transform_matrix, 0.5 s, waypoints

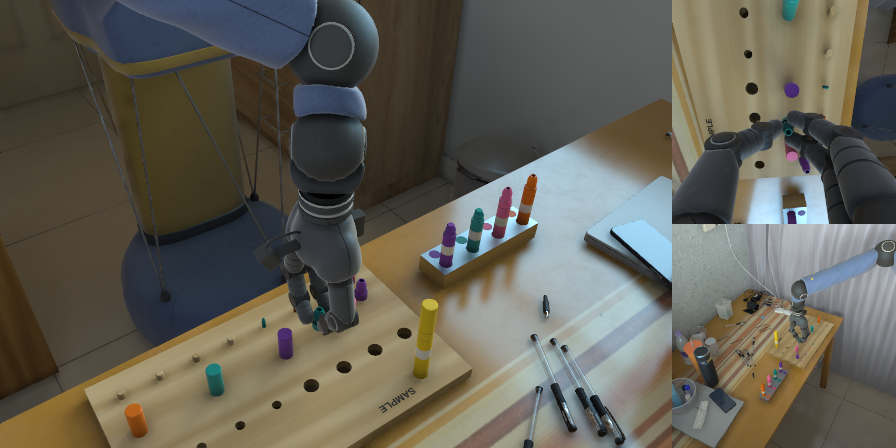R 891 -174 76, -6 0 -100, -100 4 6, 2, tips 0 -12 176, 15 13 178, -15 12 178. Base. Camera 1369 -461 686, -65 42 -64, 54 84 0
matrix: -0.043 -0.998 -0.055 0.891 -0.999 0.043 -0.003 -0.174 0.006 0.055 -0.998 0.076; gripper: 0.002; thumb: 0.000 -0.012 0.176; index: 0.015 0.013 0.178; middle: -0.015 0.012 0.178
base: 0.000 0.000 0.000

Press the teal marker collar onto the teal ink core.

matrix: -0.001 -0.998 -0.056 0.881 -1.000 0.002 -0.008 -0.035 0.008 0.056 -0.998 0.149; gripper: 0.000; thumb: 0.000 -0.009 0.175; index: 0.015 0.010 0.177; middle: -0.015 0.009 0.177
